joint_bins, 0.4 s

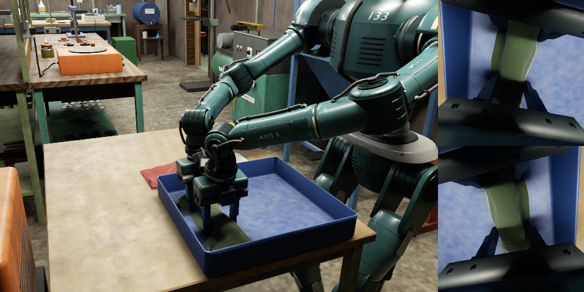R joints 60 7 -72 58 63 -83 -40, 527 -24 22, -4 8 -100, 100 -6 -5, 53. L joints 75 15 -101 62 88 -69 -46, 532 72 22, -4 -8 -100, -100 8 4, 53. Torso joints 440. Base. Camera 891 757 518, -43 -83 -37, -89 45 2

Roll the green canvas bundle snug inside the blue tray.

128 128 128 130 128 128 129 123 128 129 128 130 128 128 129 123 128 128 128 128
